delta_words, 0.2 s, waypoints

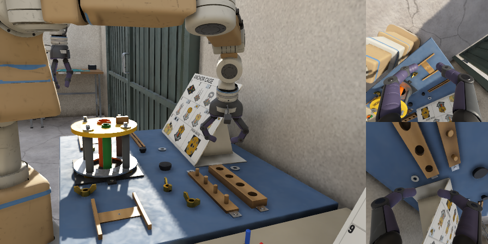R 128 265 831, 3 96 29, -99 0 12, 40, tips 0 -29 130, 0 28 131. L -461 146 1129, 0 100 0, 25 0 97, 38, tips 0 28 146, 0 -27 146. Base. Camera 367, 1 24 97, 100 -3 0

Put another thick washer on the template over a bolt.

R right 40 down 28 away 15 tipaway 4 cw 20 tipright 2 open 1t500500500i500501500 L right 0 open 1t500500500i500500500 B500500500
